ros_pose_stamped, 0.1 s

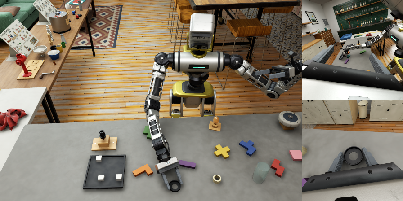R 721 -141 17, 72 39 -57, 48 -88 0, 58. L 333 295 405, 24 -97 -7, -88 -19 -43, 110. Base. Camera 1375 -178 1088, -77 -7 -64, -7 100 -3
right_pose: {position: {x: 0.7208, y: -0.1406, z: 0.0169}, orientation: {x: -0.859, y: -0.219, z: -0.449, w: 0.114}}
right_gripper: {position: 0.0577}
left_pose: {position: {x: 0.3331, y: 0.2954, z: 0.4048}, orientation: {x: 0.463, y: -0.567, z: 0.616, w: 0.292}}
left_gripper: {position: 0.1100}
base: {forward: 0.0000, left: 0.0000, turn_left: 0.000}

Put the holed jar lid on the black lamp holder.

right_pose: {position: {x: 0.7208, y: -0.1405, z: 0.0219}, orientation: {x: -0.859, y: -0.219, z: -0.448, w: 0.113}}
right_gripper: {position: 0.0452}
left_pose: {position: {x: 0.3331, y: 0.2953, z: 0.4048}, orientation: {x: 0.463, y: -0.567, z: 0.616, w: 0.292}}
base: {forward: -0.0002, left: 0.0000, turn_left: 0.000}
